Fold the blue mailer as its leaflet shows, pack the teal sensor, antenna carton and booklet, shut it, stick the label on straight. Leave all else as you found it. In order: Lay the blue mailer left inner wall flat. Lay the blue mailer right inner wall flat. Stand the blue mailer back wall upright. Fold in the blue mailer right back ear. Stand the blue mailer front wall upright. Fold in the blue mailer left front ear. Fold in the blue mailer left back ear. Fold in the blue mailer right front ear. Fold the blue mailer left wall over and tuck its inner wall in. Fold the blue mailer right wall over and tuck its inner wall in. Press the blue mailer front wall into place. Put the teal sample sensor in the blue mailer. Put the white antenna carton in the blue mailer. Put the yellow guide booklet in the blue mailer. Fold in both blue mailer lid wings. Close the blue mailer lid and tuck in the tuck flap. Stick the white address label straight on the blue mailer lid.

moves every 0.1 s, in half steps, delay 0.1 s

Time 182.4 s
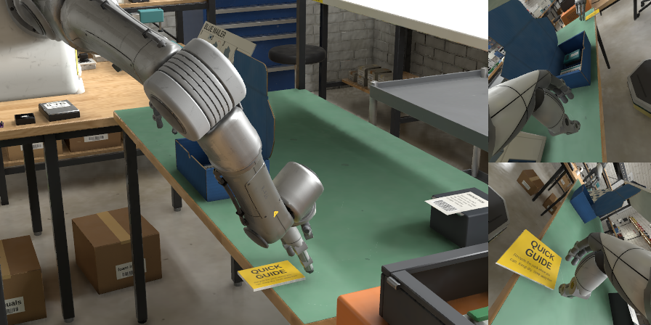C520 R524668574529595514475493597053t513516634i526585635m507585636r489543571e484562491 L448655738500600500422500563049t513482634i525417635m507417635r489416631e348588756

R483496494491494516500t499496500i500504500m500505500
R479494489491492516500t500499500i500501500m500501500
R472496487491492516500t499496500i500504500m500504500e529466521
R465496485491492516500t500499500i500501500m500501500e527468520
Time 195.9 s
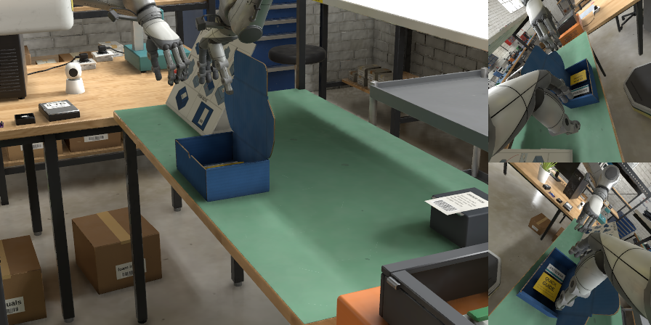C520 R483609670504600504454498589098t509495634i524608636m506610635r489609631e520502587 L449620735506600502436502577051t513483634i525416635m507416635r489415631e348558757

R513500448505478492500t500501500i500499500m500498500 L514472475502542489500t500500499i500500501m501500500r501500500
R512502459505478492500t500501499i500497499m500495500r500496500 L518478478502544489500t500503500i500497500m501497500r500497500
R513502467505478492500i501499499m500495500r500496500 L519482482503544490500t500501500i499500500m500500501r500500499
R513504472505478492500t500501499i500497499r500495500 L523484481505544490500t499503500i500497499m499497500r500497500
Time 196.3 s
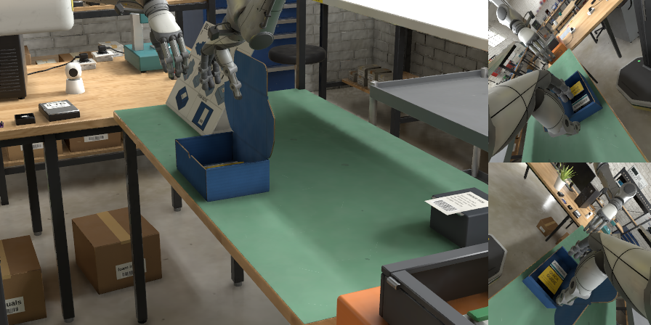C520 R487610660509599510440497580090t510498634i524605636m506605635r489604631e522504576 L452615730514599501463504593055t513485634i525414636m507414635r489413631e354558758

R514504474505478492500t501503500i500495500m500495500r500496500 L529484481505544490500t500500501i500499500m499500500r499500500
R514504480505478492500t501504500i500495500m500495500r500495500 L532488484504542488500t500503500i500497500m500497499r500497500
R516504485506478493500t501504500i500494500m500495500r500496500 L536492487503542490500t500499500i500500501m501500500r499500500
R516504492506478493500t501504500i500495500m500495500r500495500 L537494490503542490500t500503500i500497500m500496500r500497500
